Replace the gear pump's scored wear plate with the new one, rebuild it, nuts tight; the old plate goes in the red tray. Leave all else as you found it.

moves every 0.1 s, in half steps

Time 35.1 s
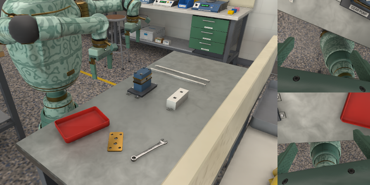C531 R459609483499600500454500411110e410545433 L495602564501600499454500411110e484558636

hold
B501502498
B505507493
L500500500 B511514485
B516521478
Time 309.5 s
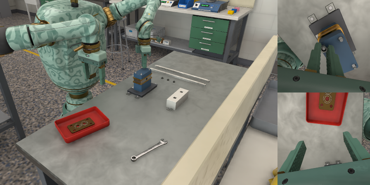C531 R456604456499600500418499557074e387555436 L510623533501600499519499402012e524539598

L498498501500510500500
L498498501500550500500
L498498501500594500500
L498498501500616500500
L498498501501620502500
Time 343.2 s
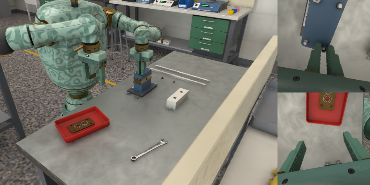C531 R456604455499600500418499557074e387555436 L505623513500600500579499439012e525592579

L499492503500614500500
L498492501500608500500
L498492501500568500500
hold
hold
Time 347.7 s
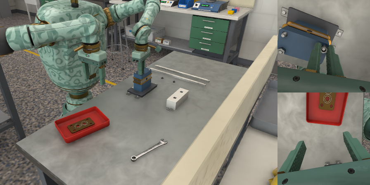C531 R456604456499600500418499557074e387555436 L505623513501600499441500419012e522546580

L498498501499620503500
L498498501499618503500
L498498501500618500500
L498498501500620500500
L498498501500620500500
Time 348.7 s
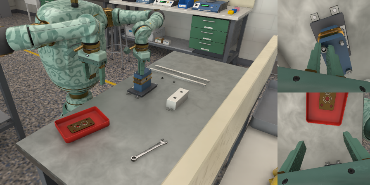C531 R456604456499600500418499557074e387555436 L505623513500600499473501596012e528570582

L500498500500620500500
L500500500500620500500
L500498500498620501500
L500498500498620501500
L500500500499620498500
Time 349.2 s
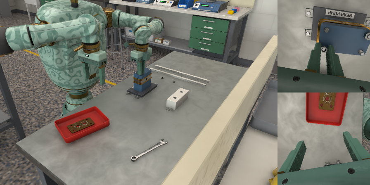C531 R456604456499600500418499557074e387555436 L505623513500600500575500566012e528580581

L500500500499620498500e492544493
L500500500500620500500
L500500500498620501500
L500500500498618501500
L498500501500620500500
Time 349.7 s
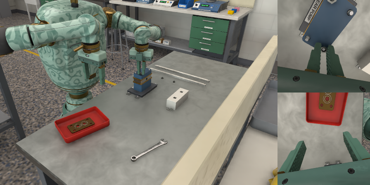C531 R455604456499600500418499557074e387555436 L505623513500600499592500461012e526591580

L498500501500620500500
L498500501500620500500
L498500501500612500500
L498500501500570500500
hold
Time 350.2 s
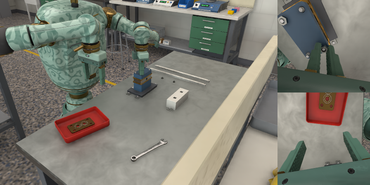C531 R456604456499600500418499557074e387555436 L506623513501600500520500402012e523598578

hold
L498500501500500500500
L498500501500500500513
L498500501500498500500
L498498501500488500500
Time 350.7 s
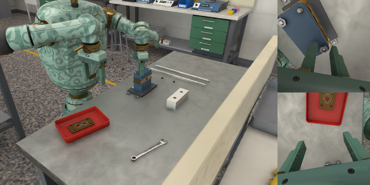C531 R456604456499600500418499557074e387555436 L505624513501600500519500402025e522598577

L501498502500448500500
L501498502500404500500
L498498501498384501500e512468510
L498498501498382501500
L498498501500382500500
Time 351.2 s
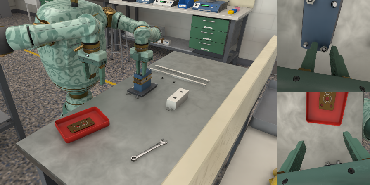C531 R456604456499600500418499557074e387555436 L505623513500600499585499447025e525591580

L500498500500380500500
L500498500500380500500e510464506
L500498500498382501500
L500498500500380500500
L498498501500380500500
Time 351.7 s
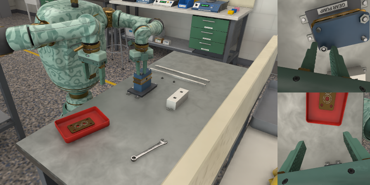C531 R456604456499600500418499557074e387555436 L506623513500600499585500553025e528580581

L498498501500382500500
L498498501500382500500
L501500502500380500500
L499500503500380500500
L498498501500382500500
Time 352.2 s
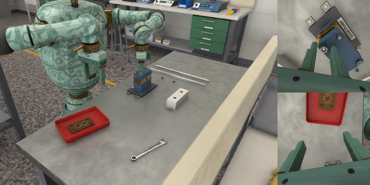C531 R456604456499600500418499557074e387555436 L505624513501600499489501599025e528568582

L498498501501382502500
L500498500501380502500e496468500
L500498500500380500500
L498498501500382500500
L498498501500382500500
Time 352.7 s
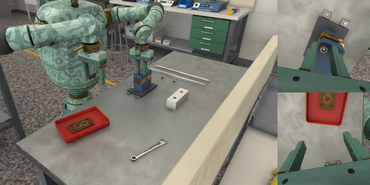C531 R456604456499600500418499557074e387555436 L505623513500600499406501534025e526558582

L498498501500380500500
L500498500500380500500
L500500500500382500500
L498500501500382500500
L499498503500380500500
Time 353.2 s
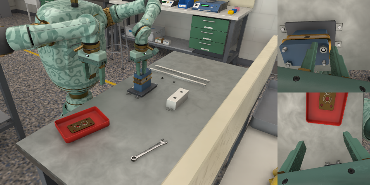C531 R456604456499600500418499557074e387555436 L505624513501600499428500430025e522547580

L499498503500380500500
L500498500500382500500
L500498500500390500475e483474493
L500498500500430500500
hold
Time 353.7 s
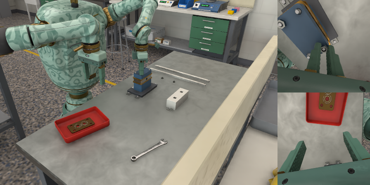C531 R455604456499600500418499557074e387555436 L505623513501600499517499401013e517538578

L498498501500496500500
L498498501500508500500
L498498501500552500500
L498500501500596500500
L498500501500616500500
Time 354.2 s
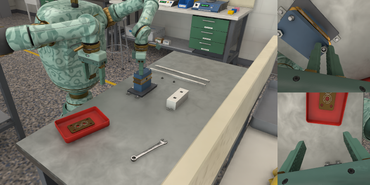C531 R456604456499600500418499557074e387555436 L505623513501600500482500402012e520542579

L498500501499620503500
L498500501499620503500
L498500501500618500500
L498500501500618500500
L498500501498620501500
